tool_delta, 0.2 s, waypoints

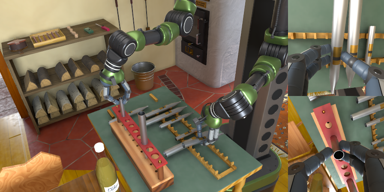R -141 558 805, 12 99 5, 96 -13 25, 11, tips 0 -15 145, 12 13 146, -12 12 146. L 168 692 703, -23 97 5, -40 -14 90, 14, tips 0 16 144, 12 -15 146, -12 -15 147. Base. Camera 767, -5 56 83, 100 8 0

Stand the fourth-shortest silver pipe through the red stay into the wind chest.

R501500500500500500511t500494500i500507500m500508500 L529510475493529511486t500485494i500512495m500515494 B500500500
